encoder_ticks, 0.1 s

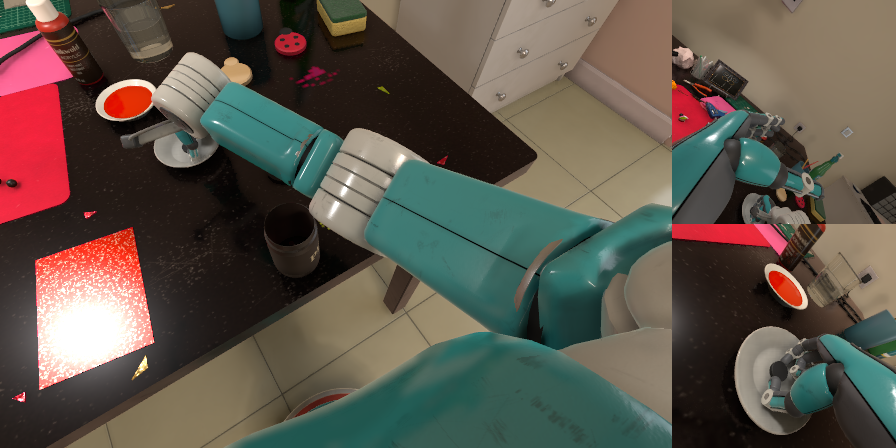R joints 60 1 -40 51 17 -59 40, 502 -19 5, 1 17 -98, 100 -6 0, 8, tips 11 18 72, 11 43 73, 4 29 49, -6 27 44, -14 26 39. L joints 31 39 0 145 32 -59 123, 364 120 308, 53 -84 15, -85 -53 5, 63, tips 10 8 81, 14 -69 82, 3 -70 83, -8 -70 80, -19 -69 68. Torso joints 273. Camera 111 -31 385, 43 -24 -87, -49 -87 0
2729,2056,1595,2627,2240,1376,2500,8,11,18,72,11,43,73,4,29,49,-6,27,44,-14,26,39,2396,2488,2051,3695,2414,1371,3452,63,10,8,81,14,-69,82,3,-70,83,-8,-70,80,-19,-69,68,273

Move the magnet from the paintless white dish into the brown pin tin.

2728,2057,1595,2627,2239,1377,2501,4,12,21,71,12,39,71,4,29,47,-6,27,42,-14,26,37,2396,2488,2051,3696,2414,1371,3452,63,10,8,81,14,-69,82,3,-70,83,-8,-70,80,-19,-69,68,273
